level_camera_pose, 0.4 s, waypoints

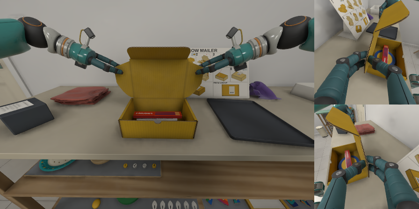R 158 73 400, -84 46 29, 32 0 95, 0, tips 0 -8 144, 12 4 145, -12 7 146. L -145 73 410, 85 48 23, 26 1 -97, 0, tips 0 10 144, 12 -3 146, -12 -6 146. Base. Head 0 28. Camera 1059, 0 47 88, 100 0 0
R539518350416546529532500595000t500500500i500500500m500500500 L464518353585548523526501403000t500500500i500500500m500500500 B500500500 E500500

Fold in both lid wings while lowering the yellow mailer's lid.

R539518348419546535540500592000t500527482i500479488m500476487 L464518351582548532536501407000t500473483i500523486m500523487 B501500500 E497498
